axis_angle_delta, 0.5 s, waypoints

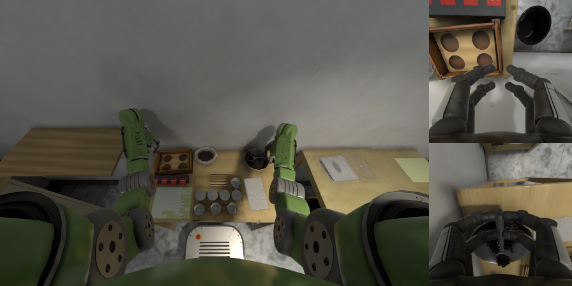R 535 -338 69, -2 4 -100, -100 4 2, 6, tips 18 -12 130, 18 10 130, -18 9 130, -18 -10 130. L 556 364 149, 0 0 -100, 1 100 0, 19, tips 18 17 146, 18 -17 146, -18 -17 147, -18 17 146. Base. Head 0 55. Camera 107 0 852, 57 0 -82, 0 -100 0

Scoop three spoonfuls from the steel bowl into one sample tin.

right position: -3.1 2.7 0.8; rotation: 0.53 0.03 0.85 8.2; gripper: 0.0; thumb: 0.0 0.2 -0.1; index: 0.0 -0.3 -0.2; middle: 0.0 -0.3 -0.2; ring: 0.0 0.4 -0.2
left position: 0.0 0.0 0.0; gripper: 1.9; thumb: 0.0 0.0 0.0; index: 0.0 0.0 0.0; middle: 0.0 0.0 0.0; ring: 0.0 0.0 0.0
